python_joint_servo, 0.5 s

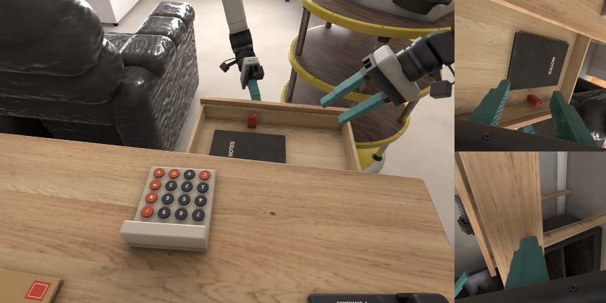R joints 26 78 8 109 -82 -53 76, 554 -5 25, 40 84 -36, -15 -32 -93, 0. L joints 36 37 5 122 -104 -29 120, 567 255 182, 45 -46 -77, 54 -54 64, 55. Camera 1031 477 564, -39 -53 -75, -80 60 -1
right.servo_j([0.460, 1.366, 0.147, 1.909, -1.425, -0.931, 1.319])
right.gripper.move(0.000)
left.servo_j([0.622, 0.647, 0.086, 2.121, -1.809, -0.509, 2.087])
left.gripper.move(0.055)

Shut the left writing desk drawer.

right.servo_j([0.371, 1.398, 0.211, 1.793, -1.363, -0.864, 1.392])
left.servo_j([0.621, 0.648, 0.086, 2.119, -1.811, -0.509, 2.089])
